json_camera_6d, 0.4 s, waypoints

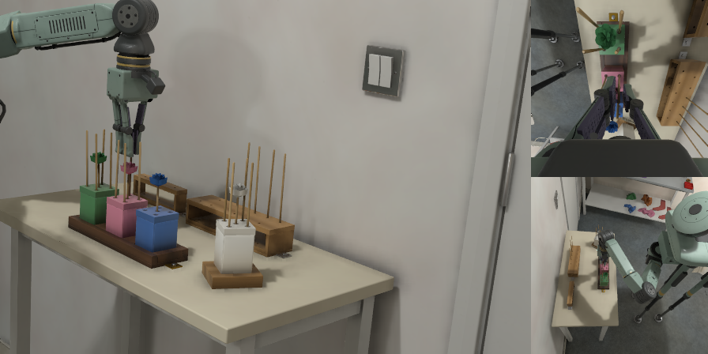R -260 -60 1586, -8 97 24, 71 -11 69, 12. Base. Camera 520, 8 -97 -23
{"arm": {"position": [-0.260, -0.060, 1.586], "rotation": [-0.695, -0.227, 0.682, 0.714, -0.109, 0.691], "gripper": 0.012}, "base": [0.000, 0.000, 0.000]}

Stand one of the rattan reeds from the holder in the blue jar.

{"arm": {"position": [-0.256, -0.086, 1.580], "rotation": [-0.695, -0.225, 0.683, 0.715, -0.107, 0.691], "gripper": 0.012}, "base": [0.000, 0.000, 0.000]}
